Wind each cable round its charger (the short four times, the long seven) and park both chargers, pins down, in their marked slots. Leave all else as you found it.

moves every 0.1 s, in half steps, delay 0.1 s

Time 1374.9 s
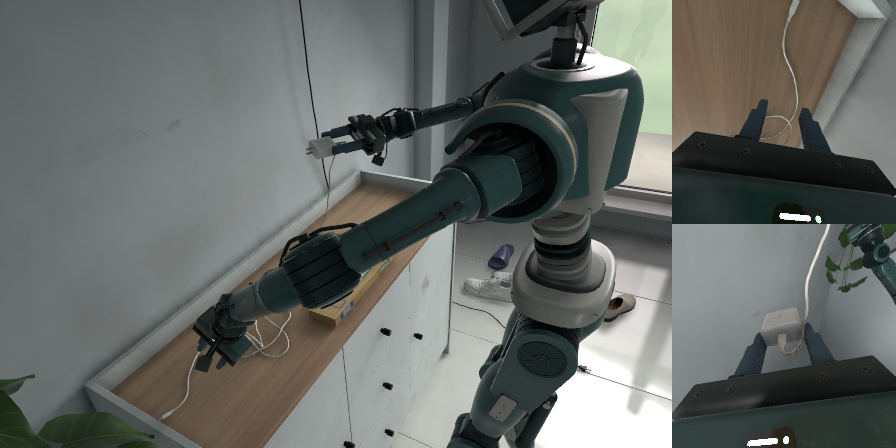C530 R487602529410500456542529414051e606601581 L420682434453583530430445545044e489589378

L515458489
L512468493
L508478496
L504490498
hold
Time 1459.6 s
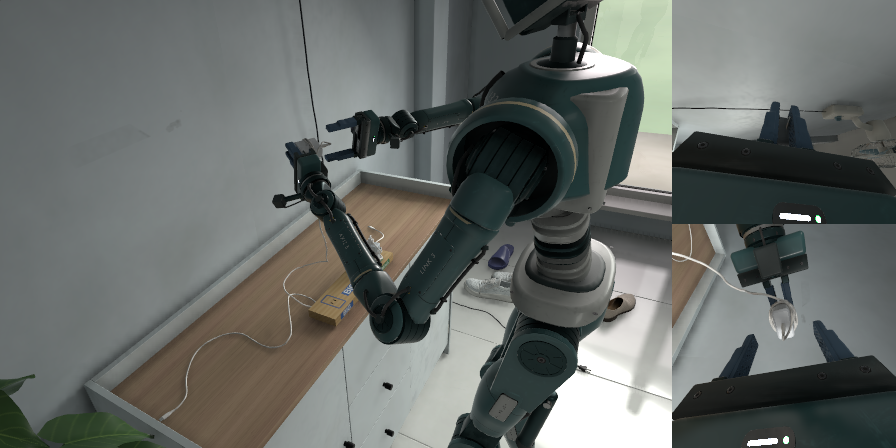C530 R486602529410500457518408464078e606603581 L465603524459470586513404473014e517640410

R502500500601496550500
R500502500603498552484
R500500500601502552500
R500500500599502548500
R500498500576502538500
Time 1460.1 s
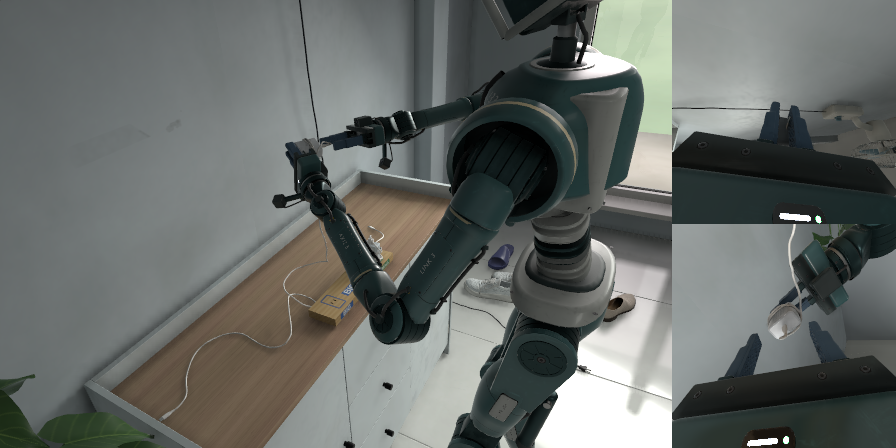C530 R487602529410499455545493411063e606601581 L465603524459471586513404473014e517640410

R500498500552502525500
R500500500525502513500
R500500500508500504500
hold
hold
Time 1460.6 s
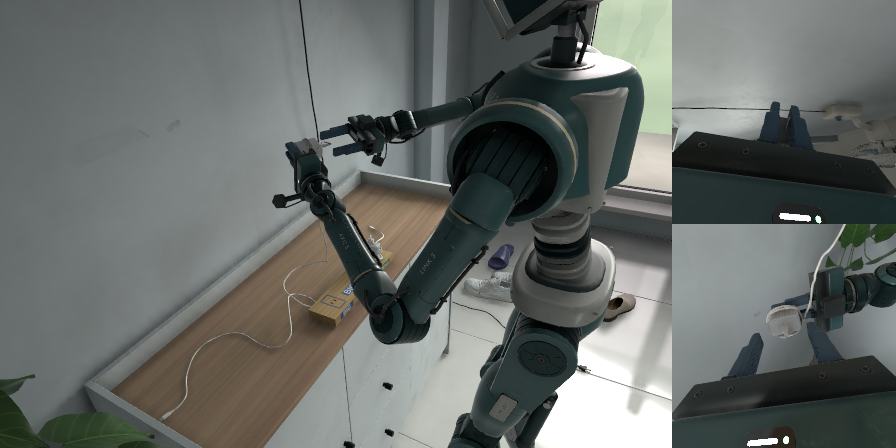C530 R487602529410500456542530414062e606601581 L465603524459471586513404473014e517640410

hold
R500500500500500500494
L502500502
L506500504
L510498505
L512498505
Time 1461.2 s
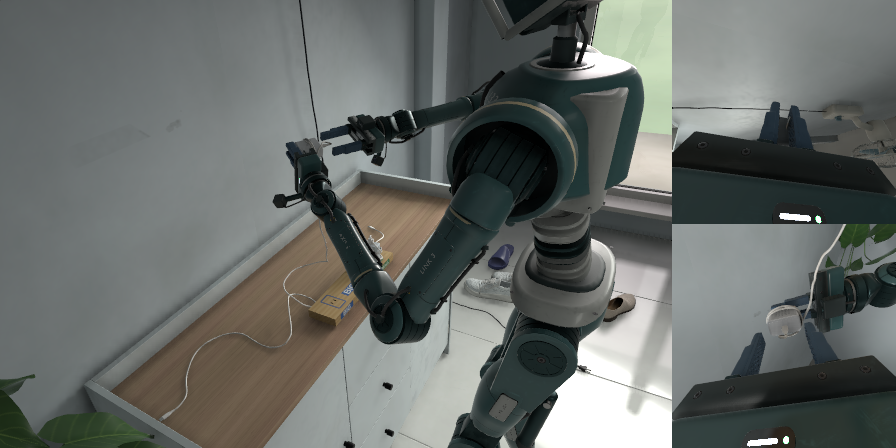C530 R487602529410500456542529414056e606600581 L466603524459471586513404473014e517640410

L510498503
L510500503
L510498505
L510498505
L510498505
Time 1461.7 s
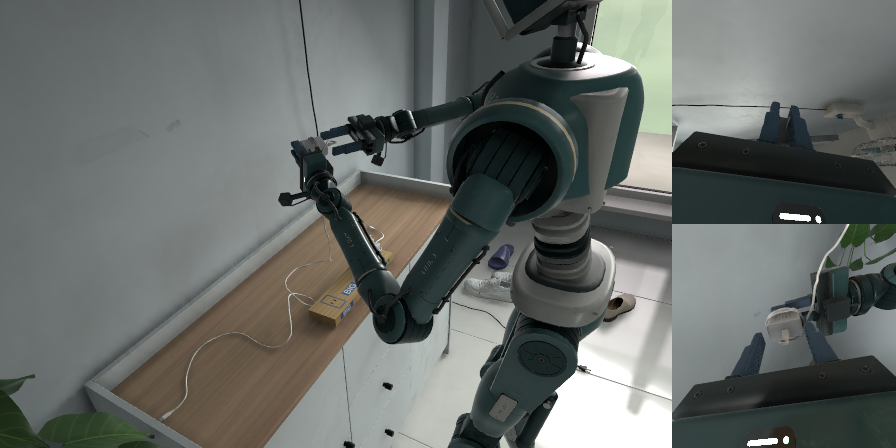C530 R487602529410500456542529414056e606600581 L469603525459471586513404474014e519641411

L510500505
L510500505
L510500505
L510500505
L510500503
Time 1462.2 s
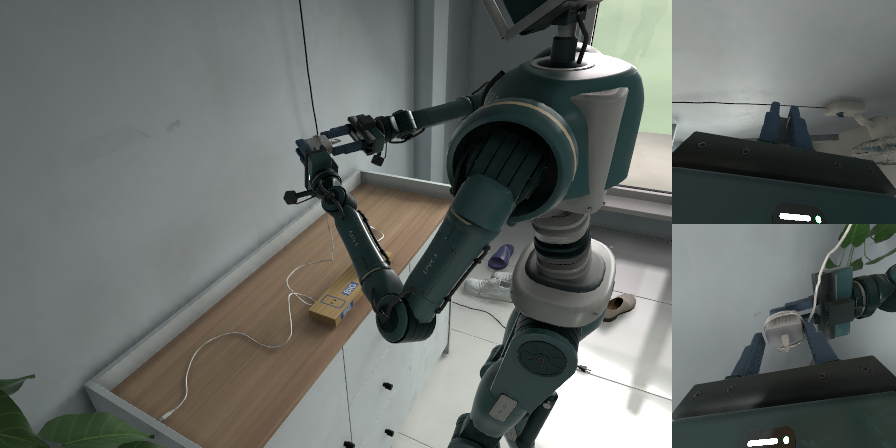C530 R487602529410500456542529414056e606600581 L471603527459470586513404473014e520642412

L510500503
L508500504
hold
hold
R500500500500500500460
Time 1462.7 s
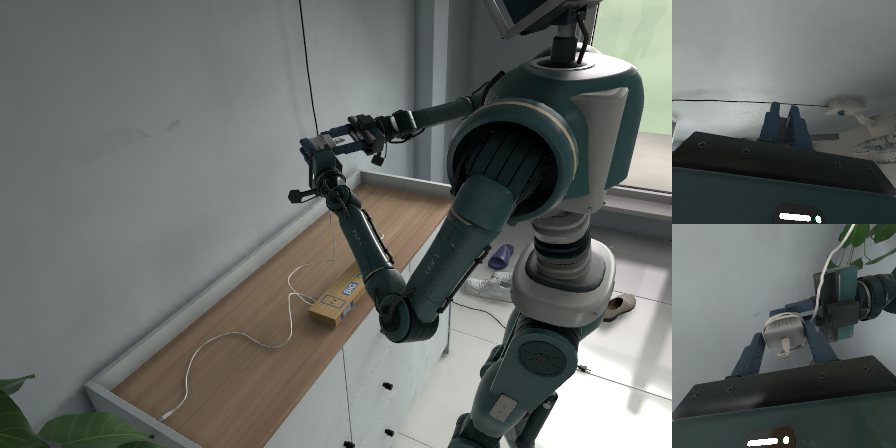C530 R487602529410500456542529414056e606600581 L474603528459470586513404473014e521643413

R500500500500500500460
R500500502500500500460
R500500502500500500490 L500498500
R500500502500502500490
R500500500500502500490
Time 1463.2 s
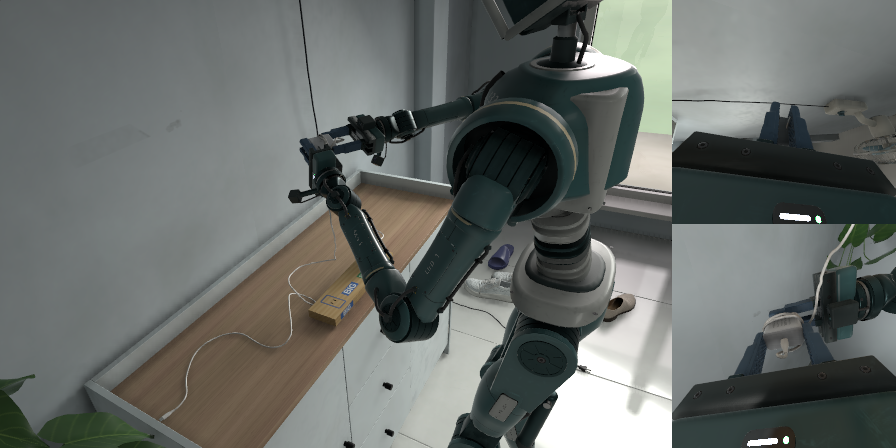C530 R487602529410500456542529414050e606600581 L474603528459471586513404473014e521643413

hold
R500502502500500500500
hold
hold
R500500500
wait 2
L500500500500500498513
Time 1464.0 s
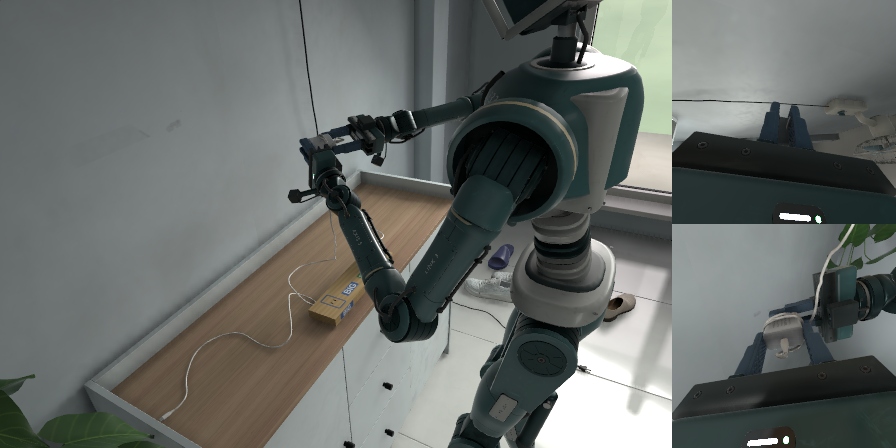C530 R487602529410500456542529414050e606600581 L474603528459471586513404474014e521643413

hold
hold
hold
L504502494500500500533
L513508473
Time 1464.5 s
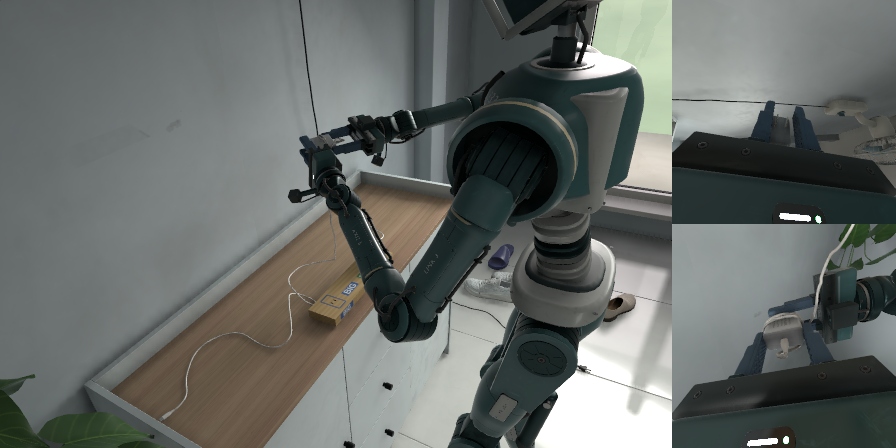C530 R487602529410500456542529414050e606601581 L474603528459471586512404474031e521643413

L525518450498500504500
L538530428493498512500
L546536421484496527500
L541536448465490554500
L533532480452486577500
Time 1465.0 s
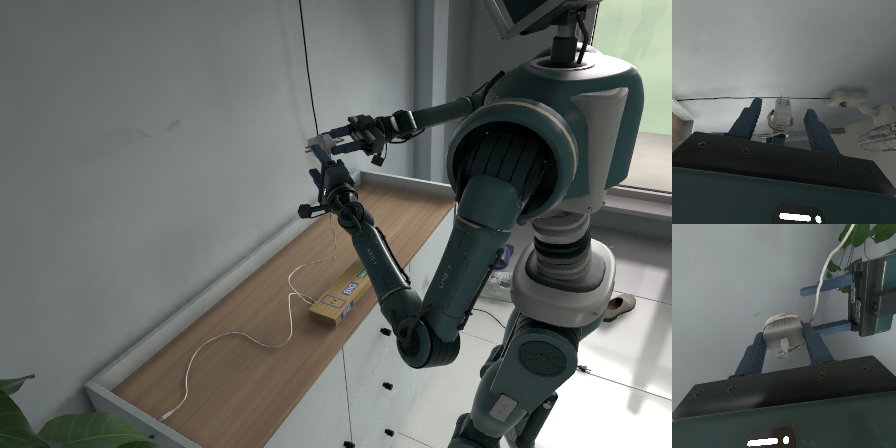C530 R487602529410500456542529414050e606600581 L481609513460472588522405480060e529644397

L526530499447484585500
L524530501445484585500
L522530499445484585500
L518530499447484583500
L518526499450486577500
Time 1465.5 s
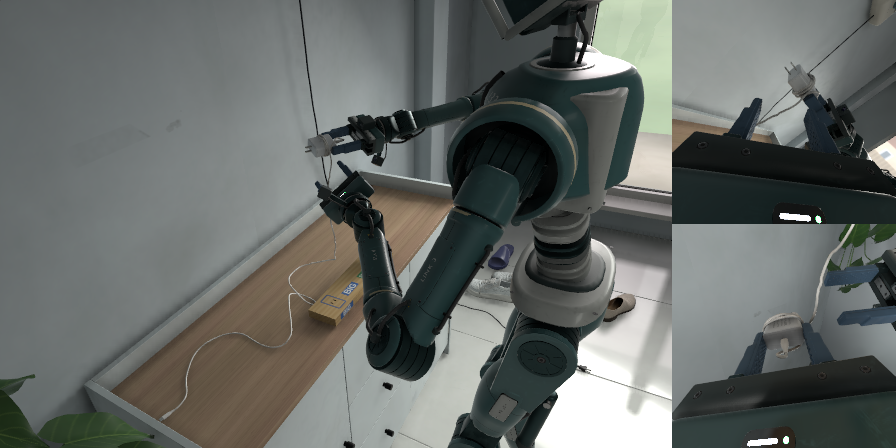C530 R487602529410500456542529414050e606601581 L489618510463490592586458530060e508627384

L514522499458488565500
L510518497467492550500
L508512500478494531500
L504506500489498517500
hold
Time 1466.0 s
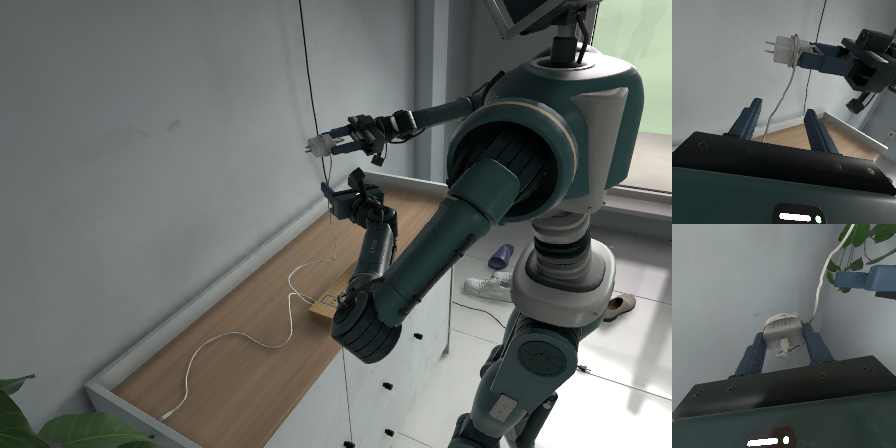C530 R487602529410500456542529414050e606601581 L492623509457500590590511542060e502621385

L500500500
hold
hold
L500500502500500502486
L493500510493500514500
L485500523486498531500
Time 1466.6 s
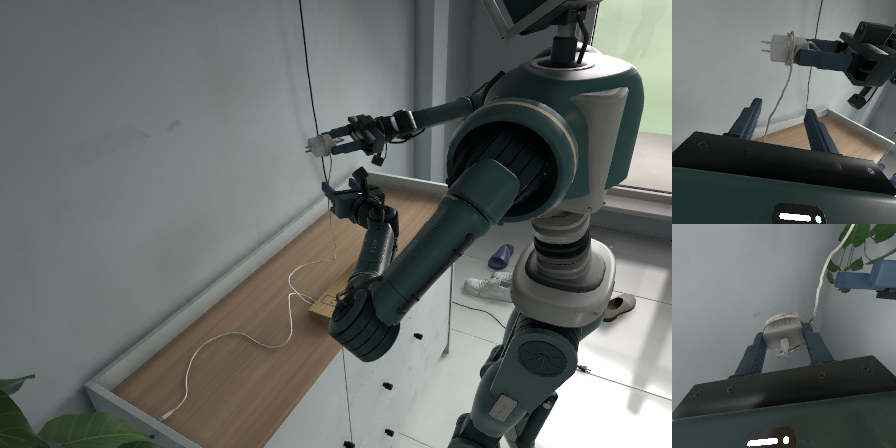C530 R487602529410500456542529414050e606600581 L492623510458500591590515542059e502621386

L472500542480498543500
L463502556479500545500
L463500560486500529500
L471500556495500510500
L481500545
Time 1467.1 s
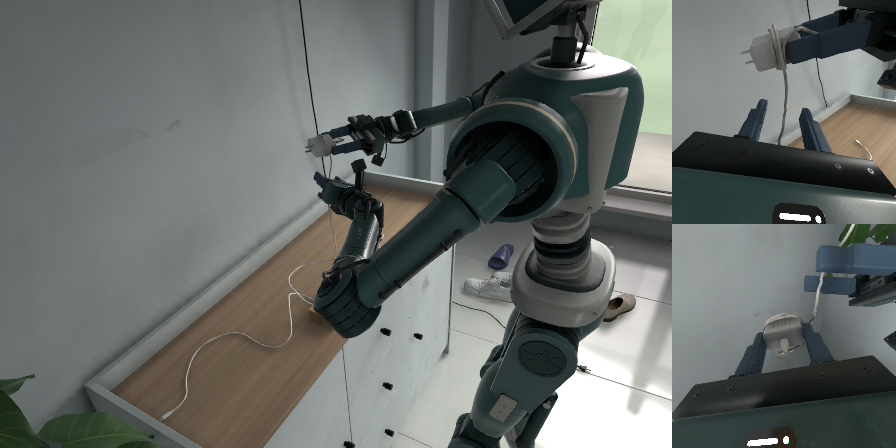C530 R487602529410500456542529414050e606601581 L483623523457500590579549537046e495618400

L486500531500500500463
L493500516
L498502506500500498500
L502500502
L504500504502500496500
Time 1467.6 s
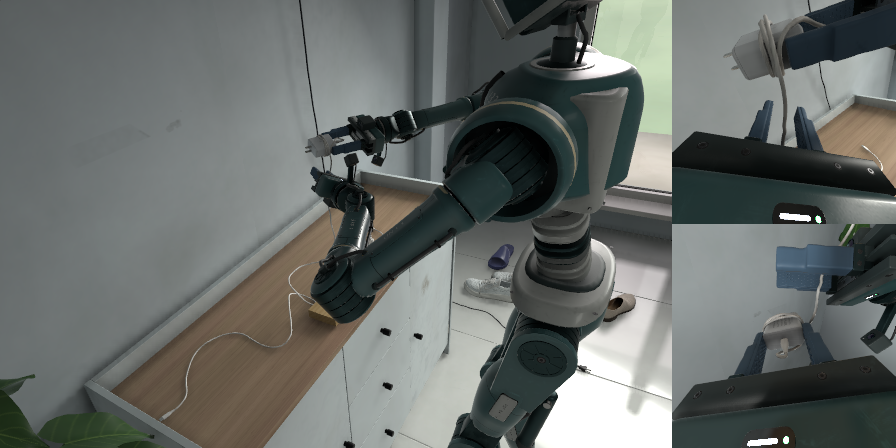C530 R487602529410500456542529414050e606601581 L481623529457500590579549537026e494619404

L506502508504500494500
L507504512504500492500
L509504514504500492500
L509504514505500490500
L511504513505500490500
